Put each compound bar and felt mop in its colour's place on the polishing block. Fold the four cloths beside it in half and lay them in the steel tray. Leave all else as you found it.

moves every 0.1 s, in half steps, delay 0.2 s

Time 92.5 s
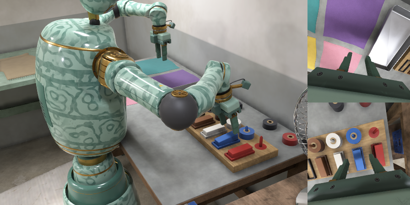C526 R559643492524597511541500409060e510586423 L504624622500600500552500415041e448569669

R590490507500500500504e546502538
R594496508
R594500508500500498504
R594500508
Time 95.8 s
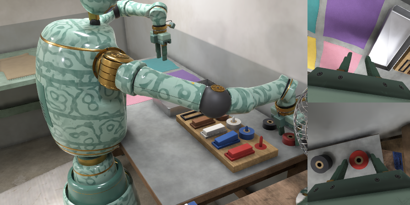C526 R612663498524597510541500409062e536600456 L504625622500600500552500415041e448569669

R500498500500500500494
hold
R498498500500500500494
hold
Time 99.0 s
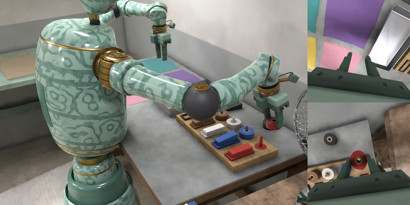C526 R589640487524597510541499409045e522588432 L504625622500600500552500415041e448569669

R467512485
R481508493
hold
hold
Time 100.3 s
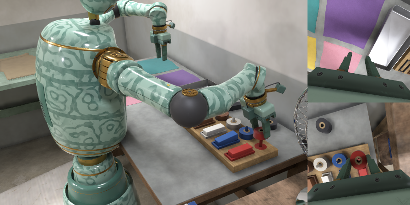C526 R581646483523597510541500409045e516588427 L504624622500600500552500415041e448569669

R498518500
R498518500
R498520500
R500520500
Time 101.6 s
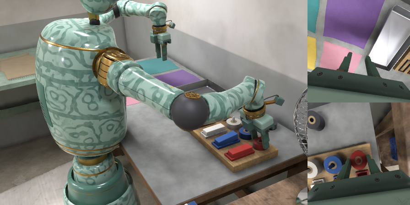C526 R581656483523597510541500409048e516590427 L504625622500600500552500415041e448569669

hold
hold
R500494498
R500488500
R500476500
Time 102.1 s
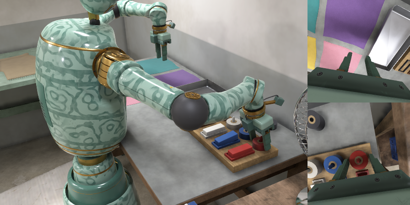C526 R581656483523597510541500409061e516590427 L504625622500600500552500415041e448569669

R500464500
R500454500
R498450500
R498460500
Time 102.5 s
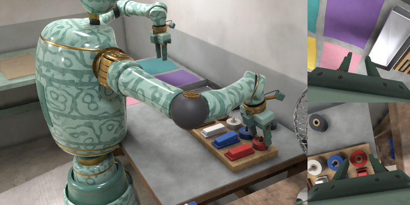C526 R581648483523597510541500409061e516589427 L504624622500600500552500415041e448569669

R498480500
hold
hold
R488496504500500500497
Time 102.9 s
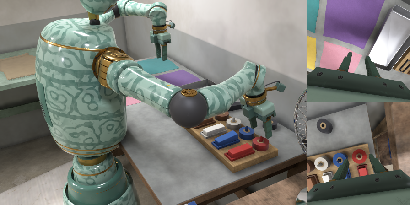C526 R581644483523597510541500409061e515588426 L504625622500600500552500415041e448569669

R475492508
R453490513
R436494520502500500497
R427502523
R425508525500500500497
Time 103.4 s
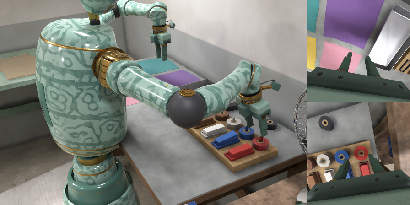C526 R572643486524597511541500409055e512587424 L504625622500600500552500415041e448569669

R427514525
R433518524500500502497
R452526515
R475534508
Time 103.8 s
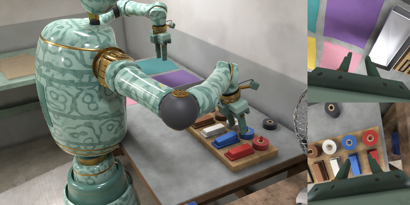C526 R559645490524596510541500409049e509586421 L504625622500600500552500415041e448569669

R490536501500498500500
R498530500
R500522500
R500514500
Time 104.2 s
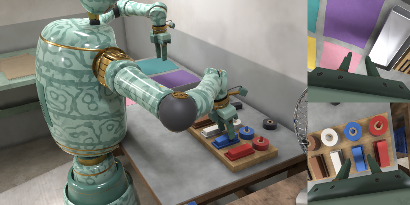C526 R554652492524597511541500409049e509587422 L504625622500600500552500415041e448569669

hold
hold
hold
R498500500500500500497
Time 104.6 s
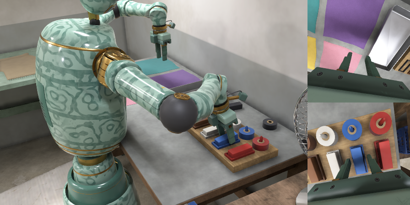C526 R554654492524597511541500409049e509588422 L504624622500600500552500415041e448569669

hold
R498500500500500500497
R500498500500500500497
R500498500500500500497
R500498500500500500497
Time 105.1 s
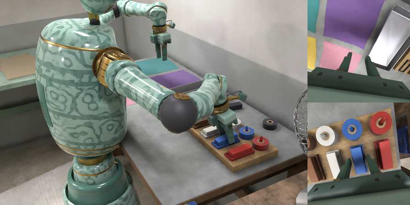C526 R554655492524597511541500409043e509588422 L504625622500600500552500415041e448569669

R500498500500500500497
R500500500500500500497
R498500500500500500497
R498500498500500500497
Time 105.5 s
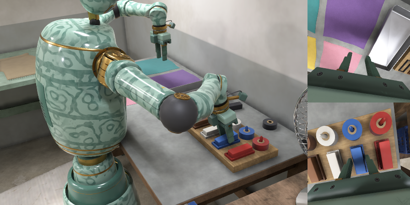C526 R554654492523597511541500409037e509588422 L504624622500600500552500415041e448569669

R498498498500500500497
R500498500500500500497
R500498500500500500497
R500500500500500500497
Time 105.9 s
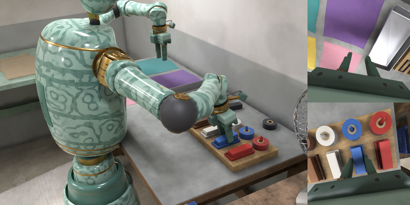C526 R554654492523597511541500409031e509588422 L504624622500600500552500415041e448569669

R500500500500500500497
R500500500500500500497
hold
hold
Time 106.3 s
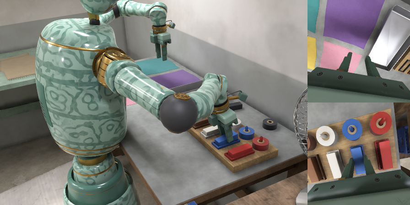C526 R554654492523597511541500409028e509588422 L504625622500600500552500415041e448569669

hold
hold
hold
R498500498
R496500499
R493500497
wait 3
R498500500500500500518
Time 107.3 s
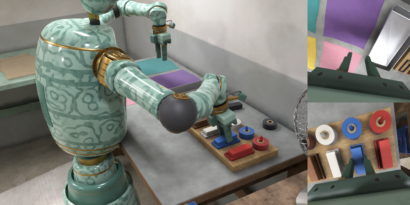C526 R554654491523597511541500409028e508588421 L504624622500600500552500415041e448569669

hold
hold
hold
R500498500
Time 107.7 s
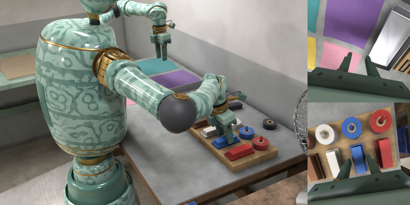C526 R553655492523597511541500409046e508588421 L504625622500600500552500415041e448569669

R500492500
R500486500
R500476500
R500466498
R498460500
R498460500
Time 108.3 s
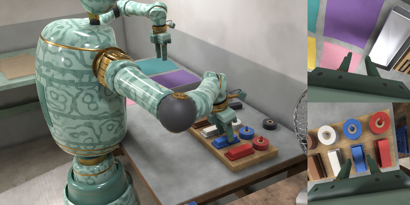C526 R553650491523597511541500409046e508587421 L504625622500600500552500415041e448569669

R498474500
hold
R500498500
hold
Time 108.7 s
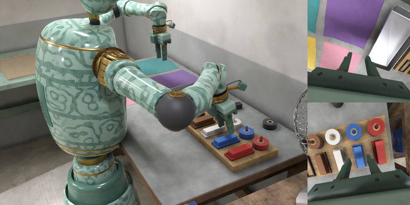C526 R553645491523597511541500409046e507586421 L504625622500600500552500415041e448569669

R500498502500500500505
R509494507
R520488515500502500511
R543480530e540504526
R561478543500502500504e557502542
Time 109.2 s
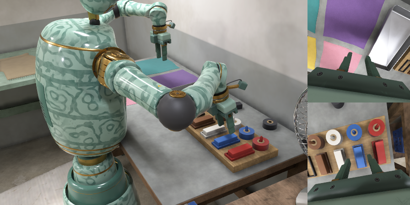C526 R555643493523597511541500409062e510586422 L504624622500600500552500415041e448569669

R575484554500500498500e565508555
R579494557500500498504
R582500559
R582500559500500500505
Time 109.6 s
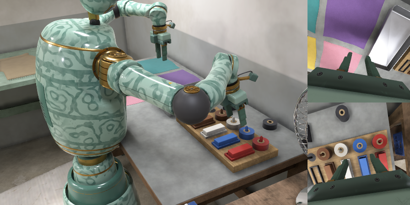C526 R568640502523597510541500409070e522588433 L504624622500600500552500415041e448569669

R582500559
R582500559500500498503
R577508555
R568520548
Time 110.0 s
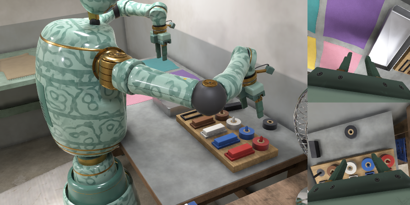C526 R585640514522597510540500409078e534590449 L504625622500600500552500415041e448569669

R552536535502500498500
R536548523
R524554515
R520554511
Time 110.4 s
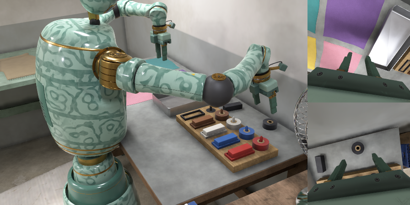C526 R598646523523597510540500409078e539594461 L504625623500600500552500415041e448569669

R513552506
R507546503
R504538501
R502532500
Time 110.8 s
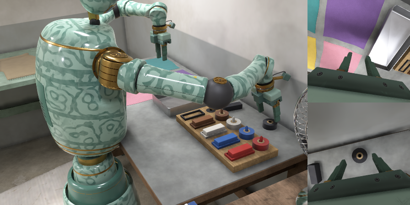C526 R602656525523597511540500409078e540600465 L504625622500600500552500415041e448569669

R500524500
R500516500
R500506500
hold
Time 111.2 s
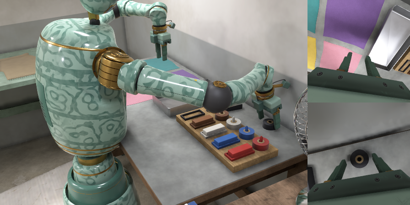C526 R602663526523597511540500408078e539602467 L504625622500600500552500415041e448569669

hold
R498498500500500500494
hold
R500498500500500500494
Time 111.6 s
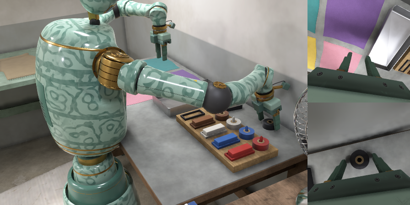C526 R602663526524597511540500409074e539602467 L504625622500600500552500415041e448569669

hold
R500498500500500500494
hold
R498498498500500500494
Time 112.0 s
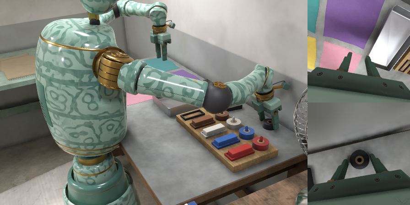C526 R602663526524597511540500408060e539602467 L504625622500600500552500415041e448569669

hold
R500500498500500500494
R500500500
hold
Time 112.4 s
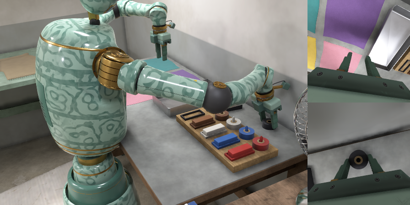C526 R602663525524597511540500408052e539602467 L504624622500600500552500415041e448569669

R498500500500500500494
hold
hold
R498500500500500500494
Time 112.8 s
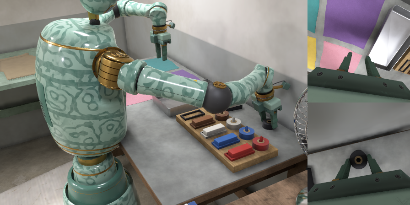C526 R602663525524597511540500408048e539602467 L504625622500600500552500415041e448569669

hold
R498494500500500500504
R498484500
R498468500500500500504
R498456500
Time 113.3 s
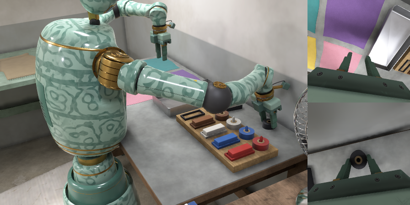C526 R602662526524597511540500409046e539602466 L504625622500600500552500415041e448569669

R496450499e505472491
R496448499e505470491
R496448499
R494446501
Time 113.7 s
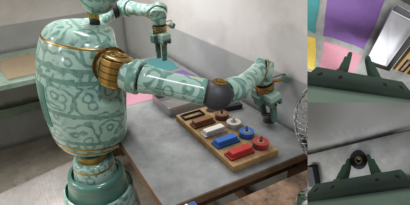C526 R602654525524597510540500408046e540597465 L504625622500600500552500415041e448569669

R484446504
R473448512
R451466526
R431482539
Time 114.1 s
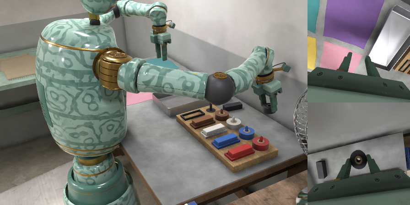C526 R598642526524597511540500408046e540592463 L504625622500600500552500415041e448569669

R420494546
R418496547
R416498547
R416498547
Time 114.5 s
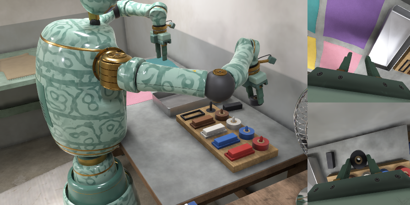C526 R585639534524597510540500408046e540590463 L504625622500600500552500415041e448569669

R416498547
R418498547
R418498547
R421502542
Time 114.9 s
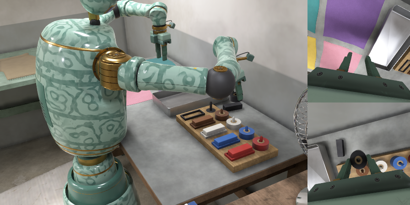C526 R568639543524597510540500408046e542589467 L504625622500600500552500415041e448569669

R434506534
R451512524
R470512515
R481510509
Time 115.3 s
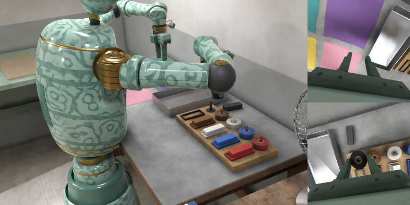C526 R554640551524597510540500408046e543588473 L504625623500600500552500415041e448569669

hold
hold
hold
R498502498
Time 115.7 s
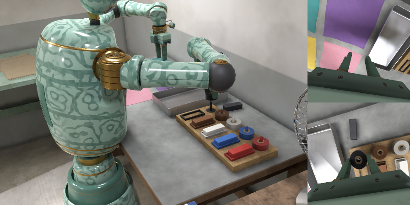C526 R550642553523597510540500409046e544588475 L504625622500600500552500415041e448569669

R498506498
R496510499
R496514499
R496518499
R498520498
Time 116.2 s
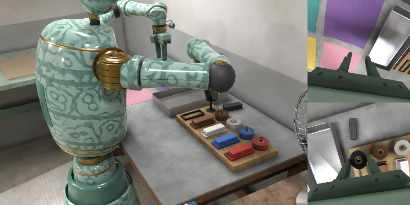C526 R550644553523597510540500408046e543590474 L504625622500600500552500415041e448569669

R498520498
R498522500
R500524502
R500522502502500498504
